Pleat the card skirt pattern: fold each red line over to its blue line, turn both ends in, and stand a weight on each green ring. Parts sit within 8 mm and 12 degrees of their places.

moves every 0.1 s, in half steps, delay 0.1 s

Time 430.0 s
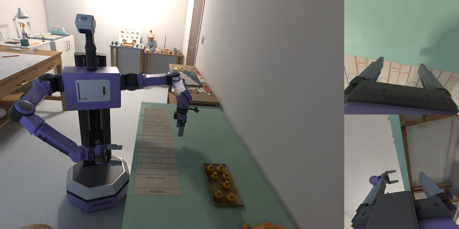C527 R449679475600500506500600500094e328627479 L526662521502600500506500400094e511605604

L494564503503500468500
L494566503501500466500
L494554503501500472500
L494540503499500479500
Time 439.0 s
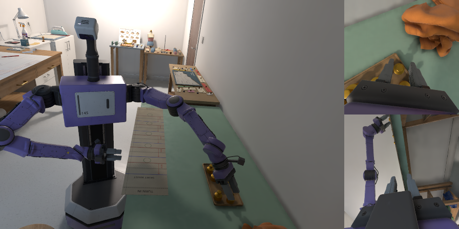C527 R448678475600500506500600500030e330636435 L580666408547579462438500422042e514611502

hold
hold
L500500500500500500460
L500500500500500500460
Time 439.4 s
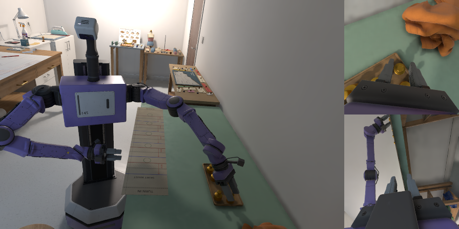C527 R448678475600500506500600500030e330636435 L580667408547579462438500422042e514612502

L500500500500500500460
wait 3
L499494499
L500482500
L496462501
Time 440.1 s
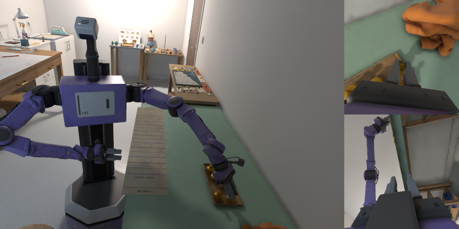C527 R448678475600500506500600500030e330636435 L580667408547579462438500422017e514612502

L490434504
L471424510
L446426518
L415446529
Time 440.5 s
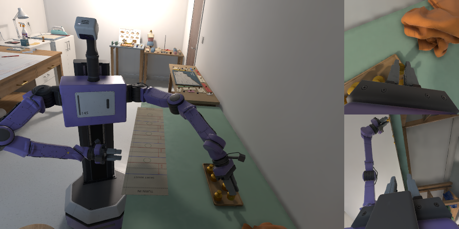C527 R448678475600500506500600500030e330636435 L579660408547579462438500422017e515607504

L390468540
L374486546
L365496549
L362500549
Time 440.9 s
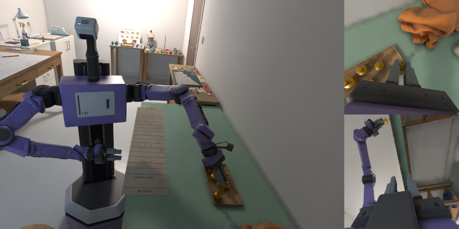C527 R448678475600500506500600500030e330636435 L564653413548579462438500422017e520597515

L360500549
L360500549
L360500549
R506500500 L360500549
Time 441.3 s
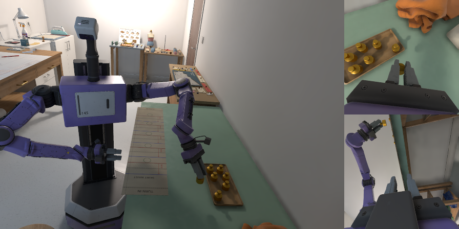C527 R448678475600500506500600500030e330636435 L543653421548579462438500422017e522591524

R515498502 L360500549
R530498505 L361504547
R544498506 L362514549
R552498509 L371530546
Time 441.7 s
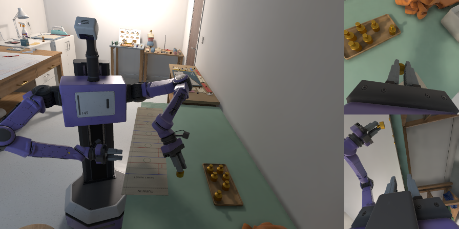C527 R450678475600500506500600500030e332637435 L522653428548579462438500422017e521587526

R555498506 L387548540
R549498506 L413562529
R538498503 L444568519
R524498502 L468562510
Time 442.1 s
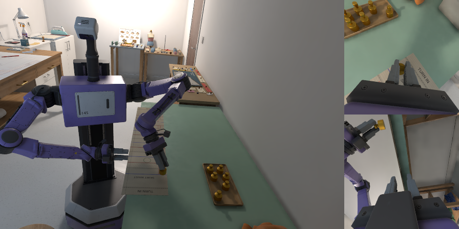C527 R458678477600500506500600500030e339639434 L504659434548579462438500422017e519585522

R513498502 L486550505
L494532503
L499516501
hold
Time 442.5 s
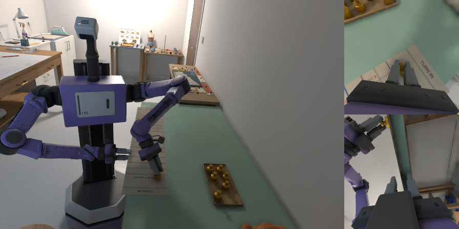C527 R461677477600500506500600500030e342639435 L500668435548579462438500422017e518588518

hold
hold
hold
R500500500500500500470
hold
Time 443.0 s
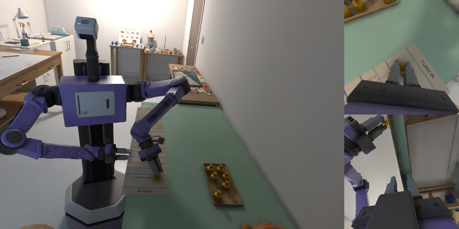C527 R461677477600500506500600500030e342639435 L500668435548579461438499422017e518588518

hold
hold
R500496500
R500490500
R500478494
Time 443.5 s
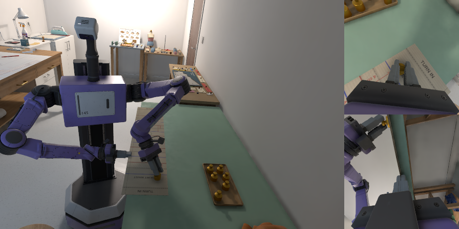C527 R461677477600500506500600500000e342639435 L500668435548579461438499422017e518588518

R500464489
R501456477
R503452465
R505458452
